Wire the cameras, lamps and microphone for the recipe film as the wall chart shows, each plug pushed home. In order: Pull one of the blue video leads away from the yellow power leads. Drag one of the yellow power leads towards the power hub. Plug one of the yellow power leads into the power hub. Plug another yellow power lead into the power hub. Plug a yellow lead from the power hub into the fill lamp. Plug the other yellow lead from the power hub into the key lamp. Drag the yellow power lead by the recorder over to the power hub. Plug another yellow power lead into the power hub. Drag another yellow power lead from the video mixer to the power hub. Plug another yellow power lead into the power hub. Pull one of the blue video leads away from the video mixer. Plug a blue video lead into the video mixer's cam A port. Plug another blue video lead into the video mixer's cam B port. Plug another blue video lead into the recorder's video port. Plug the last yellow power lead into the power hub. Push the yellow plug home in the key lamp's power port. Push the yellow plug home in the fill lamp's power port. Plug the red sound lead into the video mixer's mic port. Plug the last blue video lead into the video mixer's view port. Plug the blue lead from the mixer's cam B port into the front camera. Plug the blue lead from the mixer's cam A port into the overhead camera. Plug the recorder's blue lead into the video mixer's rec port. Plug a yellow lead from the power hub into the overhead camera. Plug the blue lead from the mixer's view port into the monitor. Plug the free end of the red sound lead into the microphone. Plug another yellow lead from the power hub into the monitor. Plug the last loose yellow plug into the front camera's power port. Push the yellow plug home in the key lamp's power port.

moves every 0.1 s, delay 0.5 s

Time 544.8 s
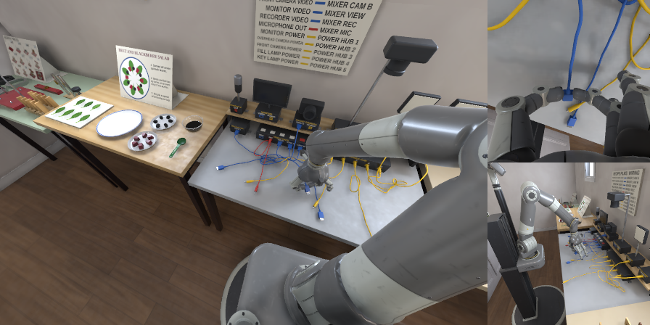C552 R571668349510600502597490521013t500480657i530596676m500516659r470594676e572531277 E516552

R507491504502497497500e502499493
R510491507502496496500
R513492510503494495500
R516492512505492494500
R519493515506489493500
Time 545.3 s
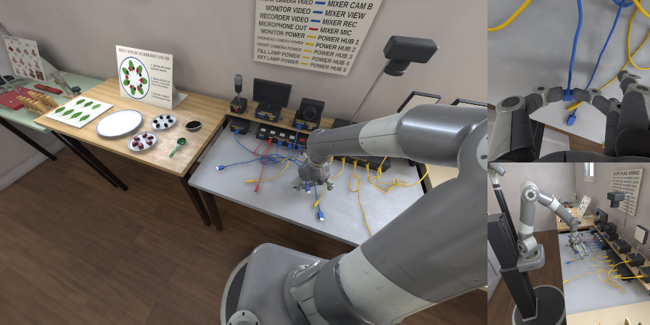C552 R572666349510599503597490522013t500480657i530596676m500516659r470594676e571530275 E516552

R521495518506487491500
R523496520507485489500
R523495522507484488500
R521493523507482488500
R520492524507480488500
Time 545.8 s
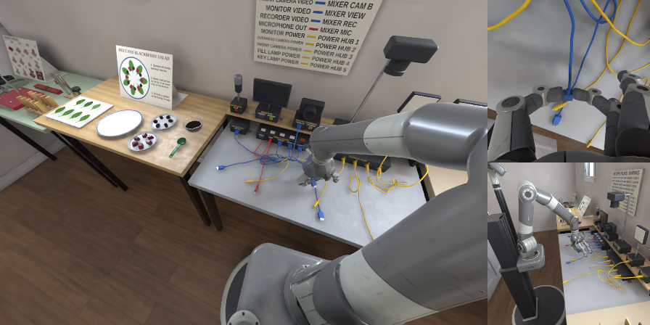C552 R578662354517598509593481530013t500480657i530596676m500516659r470594676e570530272 E516552

R518489523507479487500
R514486523506479487500
R510484521505478487500
R508483520504478487500
R505483517503478487500
